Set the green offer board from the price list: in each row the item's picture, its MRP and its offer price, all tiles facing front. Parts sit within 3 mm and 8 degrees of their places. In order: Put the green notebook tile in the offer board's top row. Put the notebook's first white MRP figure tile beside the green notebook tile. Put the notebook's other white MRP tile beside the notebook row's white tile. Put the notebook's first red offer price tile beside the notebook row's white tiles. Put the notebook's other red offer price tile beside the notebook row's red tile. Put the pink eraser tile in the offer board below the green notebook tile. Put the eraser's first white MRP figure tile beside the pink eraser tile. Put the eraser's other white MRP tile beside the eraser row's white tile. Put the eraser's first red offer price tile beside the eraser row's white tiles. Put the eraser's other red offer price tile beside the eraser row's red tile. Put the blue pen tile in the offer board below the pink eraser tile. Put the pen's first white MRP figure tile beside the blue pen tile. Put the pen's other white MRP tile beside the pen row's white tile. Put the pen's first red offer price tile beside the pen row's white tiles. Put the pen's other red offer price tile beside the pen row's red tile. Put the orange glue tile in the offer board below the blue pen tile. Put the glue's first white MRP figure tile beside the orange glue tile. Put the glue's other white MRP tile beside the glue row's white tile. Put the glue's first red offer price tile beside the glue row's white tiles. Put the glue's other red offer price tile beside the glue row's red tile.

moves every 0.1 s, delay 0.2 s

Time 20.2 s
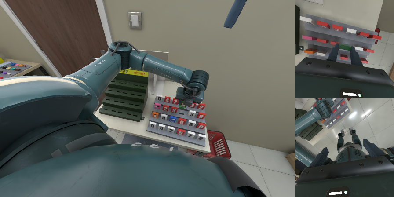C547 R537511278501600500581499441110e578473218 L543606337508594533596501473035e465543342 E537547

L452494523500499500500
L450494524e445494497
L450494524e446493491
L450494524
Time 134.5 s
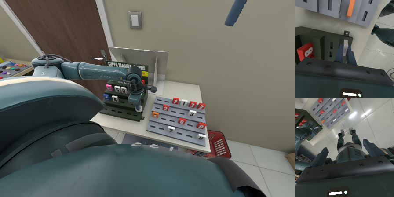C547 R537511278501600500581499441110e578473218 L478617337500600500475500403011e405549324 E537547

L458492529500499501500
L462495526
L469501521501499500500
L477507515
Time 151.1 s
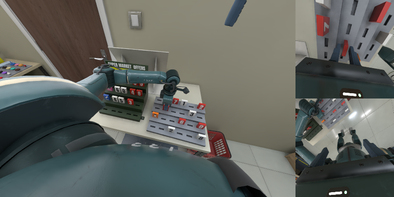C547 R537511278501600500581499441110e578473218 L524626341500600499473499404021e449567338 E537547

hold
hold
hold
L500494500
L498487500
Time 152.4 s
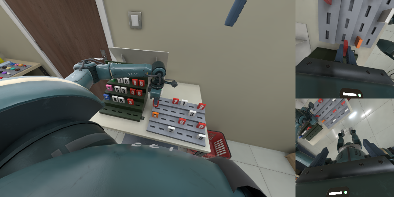C547 R537511278501600500581499441110e578473218 L502616344501600500475500403011e425559334 E537547

L458498507
L469503505500499500500
L482507503
L492509501
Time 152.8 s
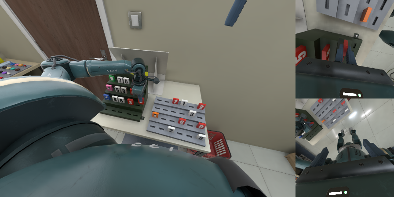C547 R537511278501600500581499441110e578473218 L483615347500600500477500403011e409553327 E537547

L498507500
hold
hold
hold
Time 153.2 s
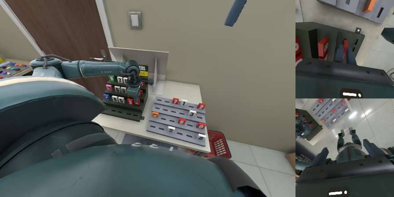C547 R537511278501600500581499441110e578473218 L479618347500600500477500403011e408552326 E537547

hold
L500501501
L500502501
L500504500
L500505500
L500506500
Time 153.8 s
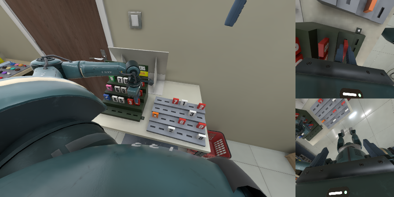C547 R537511278501600500581499441110e578473218 L479618347500600500477500403011e408553326 E537547

L500506500
L500506500
L500508500
L500505500
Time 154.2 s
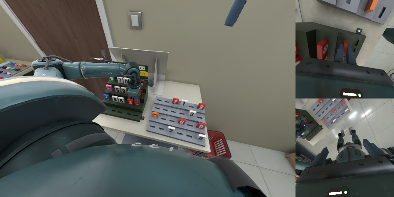C547 R537511278501600500581499441110e578473218 L479621347500600500477500403011e408553326 E537547

hold
hold
hold
L500501500499500500513
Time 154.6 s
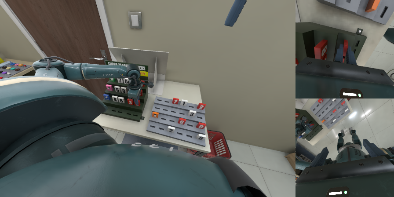C547 R537511278501600500581499441110e578473218 L479622347500600500477500403011e408554326 E537547

hold
hold
hold
L500499500
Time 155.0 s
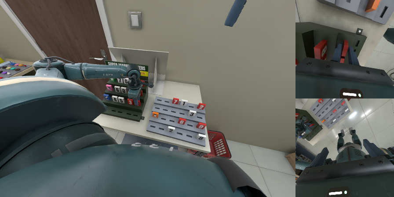C547 R537511278501600500581499441110e578473218 L479622347500600499477499403024e409554326 E537547

L500494500
L501488500
L506484497
L512482492500501500503
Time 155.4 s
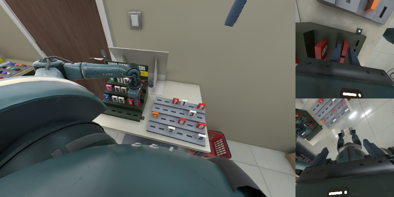C547 R537511278501600500581499441110e578473218 L479620347500600499477499403024e408553326 E537547

L524487484
L536494478500501500500
L543501474500502500500e535515517
L543504473501502500500e540515516
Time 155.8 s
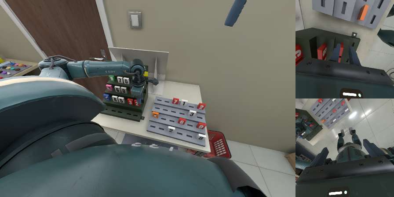C547 R537511278501600500581499441110e578473218 L489615341500600499476499403027e415556330 E537547

L538507476e537513513
L530509480500501500500e530513508
L518509488
L508509495
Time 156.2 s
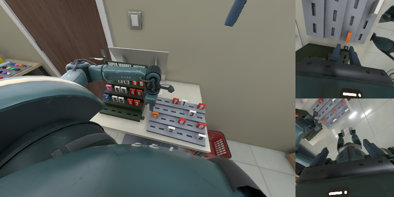C547 R537511278501600500581499441110e578473218 L505617331500600500474500404027e430562336 E537547

L502506499
hold
hold
L500500500
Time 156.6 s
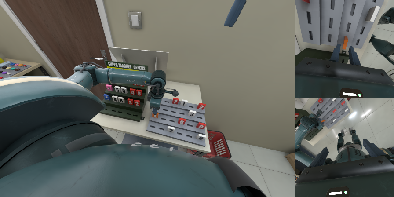C547 R537511278501600500581499441110e578473218 L508620330500600500474500404027e433563336 E537547

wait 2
L500508499
L501516499
L501520499
L500518500
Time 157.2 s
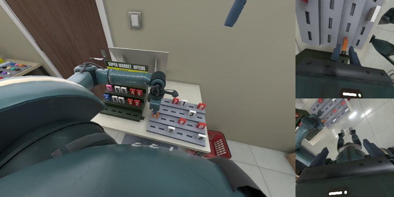C547 R537511278501600500581499441110e578473218 L508623330500600500473500404027e433565335 E537547

L499513500
L500508500
hold
hold
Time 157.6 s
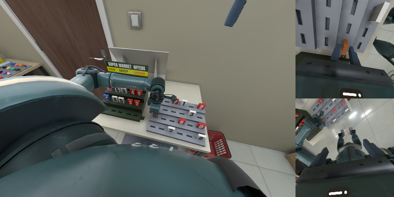C547 R537511278501600500581499441110e578473218 L508629330500600500473500404027e433567335 E537547

hold
L500500500500500500473
hold
hold
hold
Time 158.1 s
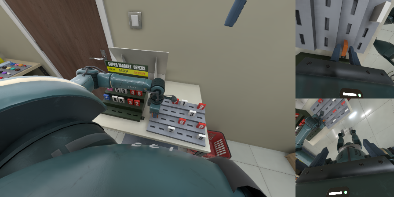C547 R537511278501600500581499441110e578473218 L508629330500600500473500404017e433567335 E537547

hold
hold
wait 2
L500494500
L499488500
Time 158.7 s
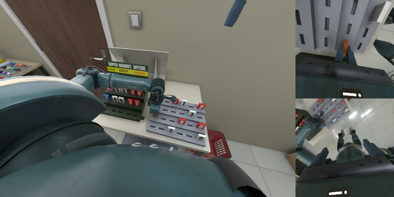C547 R537511278501600500581499441110e578473218 L508629330500600500473500404011e433567335 E537547

L495483501
L488482503
L475485506
L462491508
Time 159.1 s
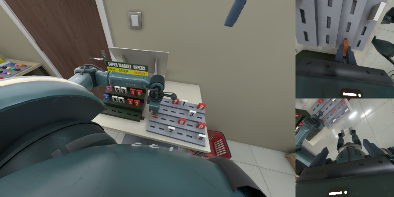C547 R537511278501600500581499441110e578473218 L505623330500600500473500404011e430564335 E537547

L454497509
L450500510
L448501510500499501500
L448502511
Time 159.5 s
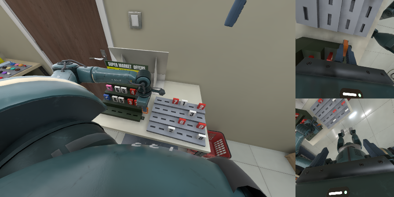C547 R537511278501600500581499441110e578473218 L487621334500600500474500404011e412556328 E537547

L449502511500499500500
L449502511500499500500
L448502510
L448502510
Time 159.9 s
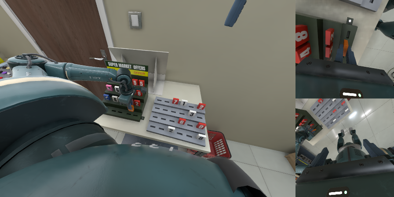C547 R537511278501600500581499441110e578473218 L465622338500600500475500403011e396545316 E537547

L448501511500499500500
L449502511e483479472
L451502510500499501500e488483476
L455503509e491486480
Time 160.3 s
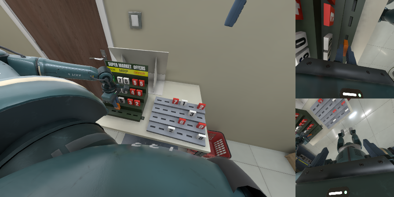C547 R537511278501600500581499441110e578473218 L442622342500600500476500403011e388533303 E537547

L463506508
L473507507
L484509503
L493509501
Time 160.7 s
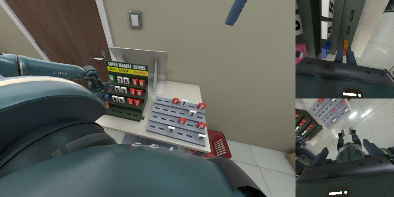C547 R537510278501600500581499441110e578473218 L427624345500600500477500403011e385529298 E537547

L498506500
hold
hold
hold
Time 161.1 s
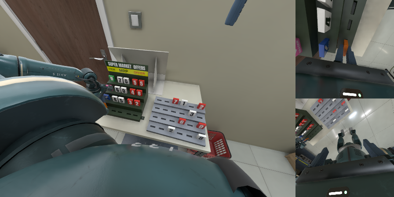C547 R537511278501600500581499441110e578473218 L425627345500600500477500403011e385529298 E537547

hold
L500500500500500499500
L499502499499499499500
L499504499499499499500
L500505500
L500505500
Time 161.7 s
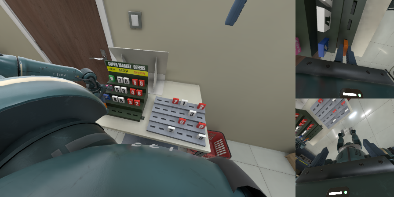C547 R537511278501600500581499441110e578473218 L424628345501600499478499403011e385529298 E537547

L500506500
L500506500
L501506500
L501504500
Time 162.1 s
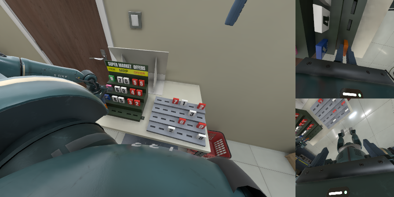C547 R537511278501600500581499441110e578473218 L424630345501600499478499403011e386530299 E537547

L500502500
hold
hold
L500501500500500500513
hold
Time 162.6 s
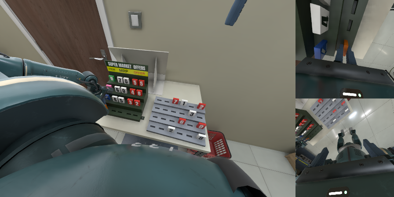C547 R537511278501600500581499441110e578473218 L424631345501600499478499403011e386530300 E537547

hold
hold
L500497500
L500491500
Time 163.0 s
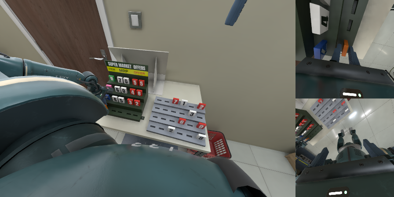C547 R537511278501600500581499441110e578473218 L424631345501600499478499403024e386530300 E537547

L503483500
L508475499
L519473498500501500503
L533475496
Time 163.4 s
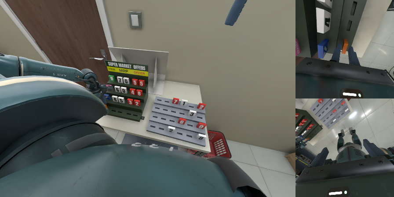C547 R537511278501600500581499441110e578473218 L426625345501600499478499403024e385528297 E537547

L545481494
L552488494
L554493494
L555495494
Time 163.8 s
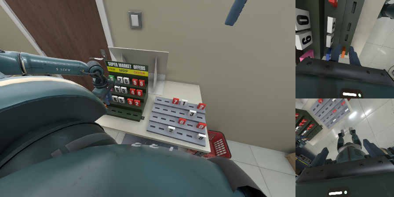C547 R537511278501600500581499441110e578473218 L443616343501600499477499403027e387532303 E537547

L555496494
L555497494
L555498493500501500500
L555498493e540527533
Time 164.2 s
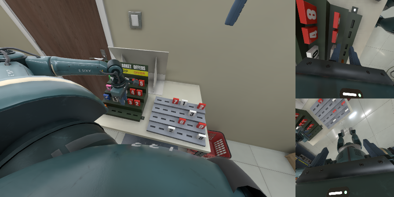C547 R537511278501600500581499441110e578473218 L467614341501600499477499403027e397545317 E537547

L555497493
L555497494
L555497493500501499500
L556497493
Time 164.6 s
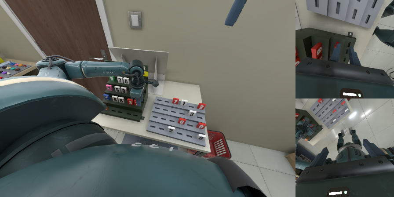C547 R537511278501600500581499441110e578473218 L491613338500600499476499403027e416556330 E537547

L555497494
L555498494
L555497493
L555497493500501500500
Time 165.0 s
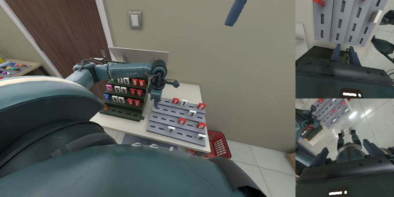C547 R537511278501600500581499441110e578473218 L514612336501600499475499403027e439563338 E537547

L555497493
L555498493
L554499493
L553501494
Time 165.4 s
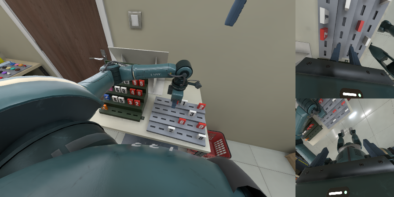C547 R537511278501600500581499441110e578473218 L538611333500600499474499403027e463564338 E537547

L548504495
L539508496
L527510497500501499500
L514510499
